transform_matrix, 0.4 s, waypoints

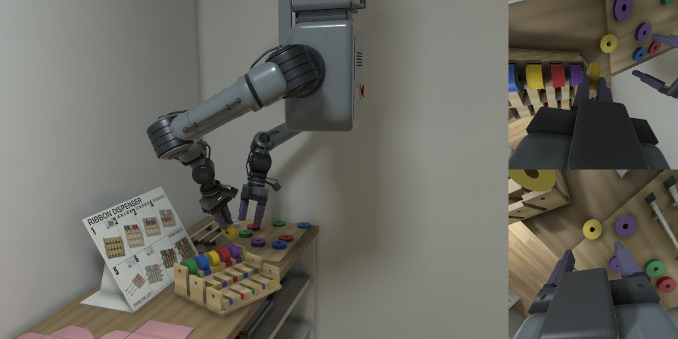R 313 -250 141, 14 24 -96, 83 -55 -1, 76. L 346 -94 173, -19 -35 -92, -44 -81 40, 18. Base. Camera -230 1409 677, 29 -94 -20, -96 -29 -3
right matrix: 0.535 0.833 0.143 0.313 0.799 -0.554 0.236 -0.250 0.276 -0.012 -0.961 0.141; gripper: 0.076
left matrix: 0.880 -0.437 -0.188 0.346 -0.476 -0.806 -0.351 -0.094 0.002 0.398 -0.917 0.173; gripper: 0.018
base: 0.000 0.000 0.000

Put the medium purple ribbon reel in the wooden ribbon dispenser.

right matrix: 0.626 0.779 0.005 0.316 0.779 -0.626 0.008 -0.352 0.009 -0.002 -1.000 0.080
left matrix: 0.881 -0.465 -0.089 0.341 -0.473 -0.865 -0.165 0.021 0.000 0.188 -0.982 0.207; gripper: 0.000
